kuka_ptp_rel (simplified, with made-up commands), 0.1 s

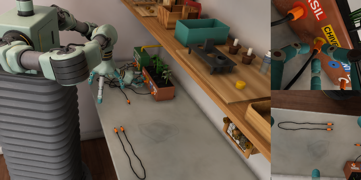R joints 107 35 -96 124 -109 103 146, 386 -122 1150, 0 0 -100, 0 100 0, 142, tips 0 -82 147, 71 41 147, -71 41 147. L joints 34 59 -86 95 -8 -74 -37, 514 464 850, 83 38 -41, 38 17 91, 25, tips 0 19 146, 18 -11 147, -18 -10 147. Torso joints 489. Base. Camera 582 -1016 1765, -6 83 -56, 99 12 7

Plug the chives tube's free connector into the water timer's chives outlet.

L: PTP_REL {A1 0.58, A2 1.89, A3 0.49, A4 4.23, A5 3.40, A6 -1.06, A7 -2.12}
L: GRIP(23.4)
